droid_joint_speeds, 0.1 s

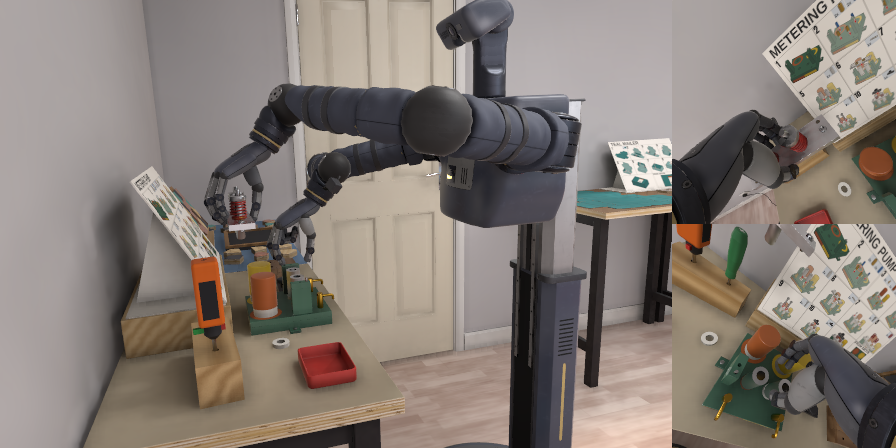R joints 76 28 -83 116 42 -95 87, 507 -50 138, 0 0 -100, 100 -7 0, 42, tips 15 18 124, 24 75 125, 6 75 125, -10 40 66, -21 39 60. L joints 99 32 -87 93 66 -80 63, 626 105 273, 0 0 -100, -100 -1 0, 38, tips 16 -21 125, 21 -74 125, 4 -74 125, -13 -74 122, -28 -70 109. Torso joints 737. Base. Camera 644 990 426, -22 -95 -20, -97 23 -5

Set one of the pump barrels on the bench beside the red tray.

[-0.17, -0.08, -0.13, -0.10, -0.22, 0.11, 0.07, 0.56, 0.000, 0.000, 0.000, 0.000, 0.000, 0.000, 0.000, 0.000, 0.000, 0.000, 0.000, 0.000, 0.000, 0.000, 0.000, 0.01, -0.03, 0.00, 0.00, 0.00, -0.02, 0.02, 0.76, 0.000, 0.000, 0.000, 0.000, 0.000, 0.000, 0.000, 0.000, 0.000, 0.000, 0.000, 0.000, 0.000, 0.000, 0.000, 0.000, 0.000, 0.000, 0.00]
